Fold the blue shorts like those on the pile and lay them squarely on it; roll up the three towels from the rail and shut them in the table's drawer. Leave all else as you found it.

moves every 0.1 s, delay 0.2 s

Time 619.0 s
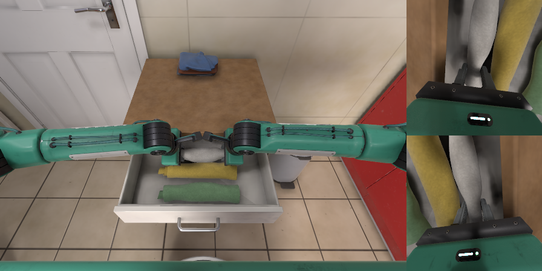C551 R516650349482590539500461592032e617587310 L479651349517591538500539408034e379590307 E500550

R500497500 L500497500
hold
hold
L500499499
hold
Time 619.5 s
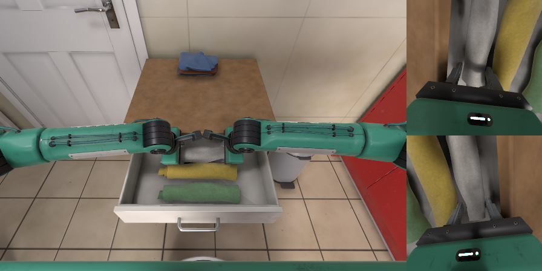C551 R516649350482591538500461592054e617587310 L479650349517591538500539408057e379590307 E500550

hold
hold
R501497498 L500497498499500500500
R501495497499500500500 L500495497
R500491495498500500500 L499491496499500500500
R500488494498500500500 L499488495498500500500
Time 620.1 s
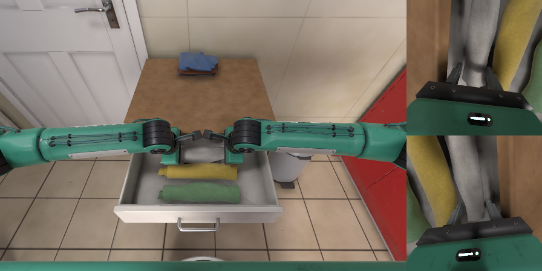C551 R516649350482591538500461592054e617587310 L479650349517591538500538408057e379590307 E500550

R501484493497500500500 L499484493497500500500
R501483492496500500500e502487503 L499482493496500500500
R501482492496500500500 L499482492496500500500
R501481492496500500500 L499482492496500500500e499486504
R501482492496500500500 L499482492496500500500e500487504
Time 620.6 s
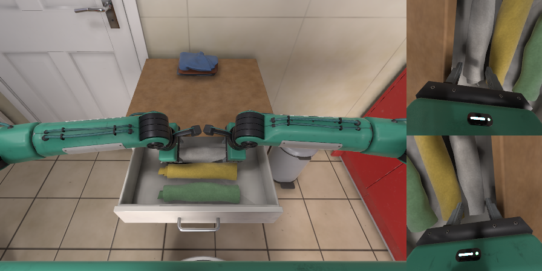C551 R517642346482593533500467594054e618581311 L478643346518593533500533406057e378586308 E500550

R501482491495500500500 L498482491495500500500
R501483490495500500500 L498483490495500500500
R501483490496500500500 L498484490496500500500
R501485490496500500500 L498486490496500501500
R501487491496500500500 L499487491496500500500
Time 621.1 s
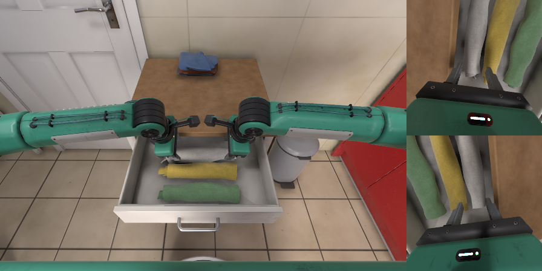C551 R517633343482595526500473596054e619577311 L477634342518595526500527404057e377581309 E500550

R501491493 L500490493497500500500
R501494496498500500500 L499495495
R501497498 L500497497
hold
hold
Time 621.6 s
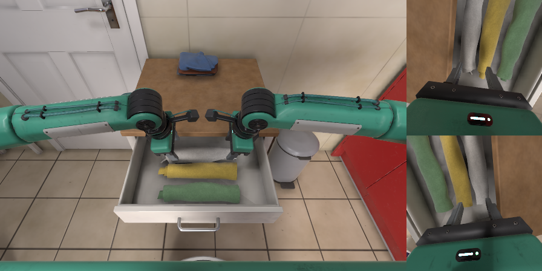C551 R518628339483596521500479598054e620575312 L477629338517596521500521402057e376578309 E500550

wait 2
R499498496500500500469 L499498499500500500524
R497496492 L497496498499500500500
R495494487500500499500 L494492496
R493492481499500499500 L491488494499500500500
R490490474498500498500 L488484492499500500500
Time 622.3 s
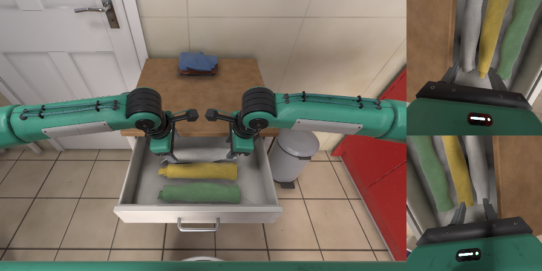C551 R517627338482596520500479598031e619574312 L476628338517596520500521402081e376578309 E500550

R488489469497500498500 L486482490498500500500
R487491466 L484482489498500500500
R487494466497500499500 L483483489498500500500
R486497464497500498500e480501512 L482485489498500500500
R485499464497500498500e477501513 L481487489498500500500
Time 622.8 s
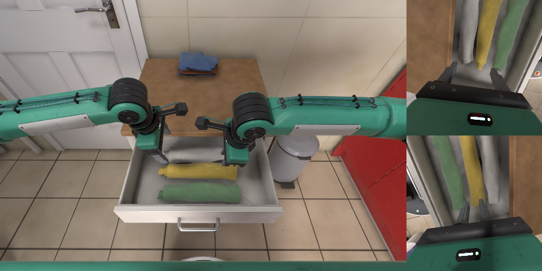C551 R512623324485597517500482598023e614574316 L470621334518597518501518402081e370573305 E500550

R485501464497500498500e475502513 L481488489498500500500
R485502463497500499500e473507511 L481488488498500500500
R485502463497500499500e472508511 L480489488498500500500
R486503464497500499500 L480490488498500501500
R488505466497500499500 L479491487498501501500
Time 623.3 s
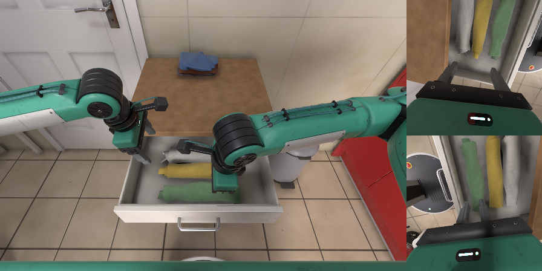C551 R504623304488599512500488599023e598576323 L459613328518597514501514401081e359568295 E500550

R489507467 L479491488498500500500
R490515470498500500500 L478492488498500500500
R492523474 L479493488498500500500
R495524483499500500500 L482495489498500500500
R498521491499500500500 L486497491
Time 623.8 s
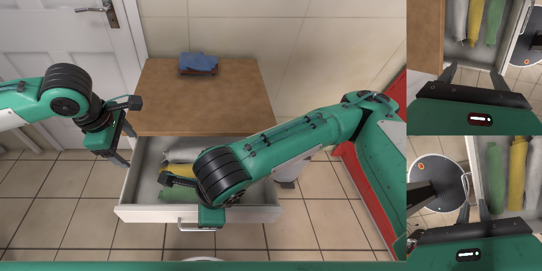C551 R499627289489599508500492600023e587581326 L449609323518598511500511401081e353566286 E500550

R499516496 L490498494
R500510498 L494498496499500501500
hold
R501501499 L500499499
hold
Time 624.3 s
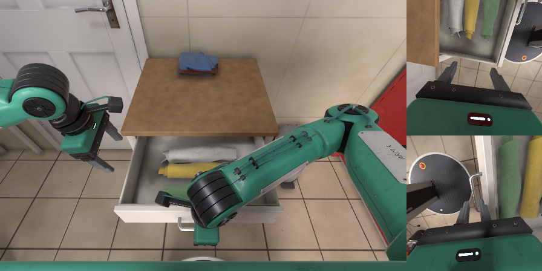C551 R497637284489599507500493600023e584589325 L441608319517598509500509400081e348564277 E500550

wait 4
L502499500
hold
hold
hold
R500502500
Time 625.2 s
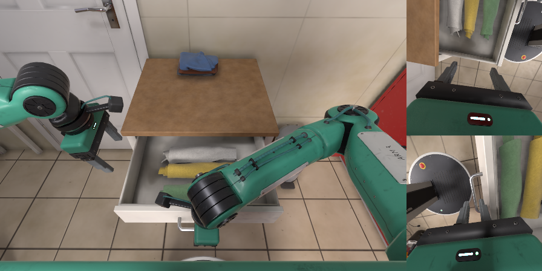C551 R497637284489599507500493600023e584589325 L441608319517598508500509400081e348564278 E500550

R500505500
R500510500
R500513500
R499515500
R499516500
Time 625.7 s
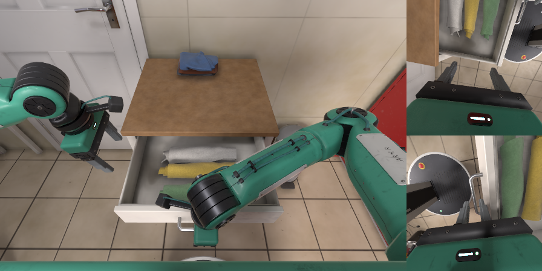C551 R496640284489599507500493600023e584590324 L441608319517598509500509400081e348564278 E500550

R499516500
R499514500
R500511499
R500508500
hold
